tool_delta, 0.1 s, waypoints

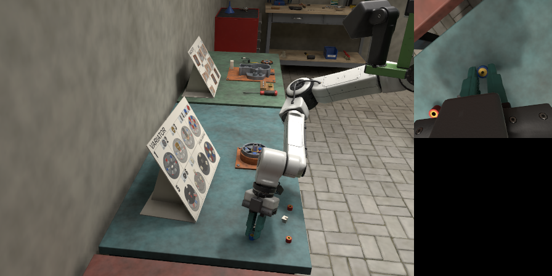R 146 774 886, -21 93 -31, -84 0 55, 16. Base. Camera 799, 0 46 89, 100 -1 0

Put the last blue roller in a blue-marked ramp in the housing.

R491514454500486500484 B500500500
